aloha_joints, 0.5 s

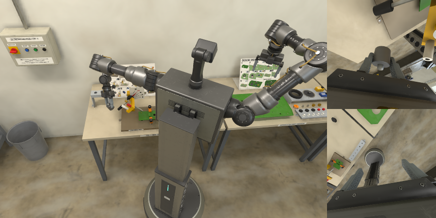R joints -23 147 57 110 -83 52 154, 409 -284 652, 0 0 -100, 0 -100 0, 110. L joints 63 95 -110 81 -71 23 63, 94 662 184, -37 -33 -87, -7 -92 38, 45. Torso joints 916. Base. Camera -748 -230 1341, 63 32 -71, 47 -88 3
[1.100, 1.661, -1.921, 1.411, -1.239, 0.396, 1.097, 0.41, -0.404, 2.559, 0.997, 1.927, -1.453, 0.916, 2.683, 1.00, 0.916, 0.000, 0.000, 0.000]

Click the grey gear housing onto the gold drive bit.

[0.950, 1.743, -1.589, 1.522, -1.344, 0.682, 1.092, 0.33, -0.405, 2.559, 0.997, 1.927, -1.453, 0.916, 2.683, 1.00, 0.916, 0.000, 0.000, 0.000]
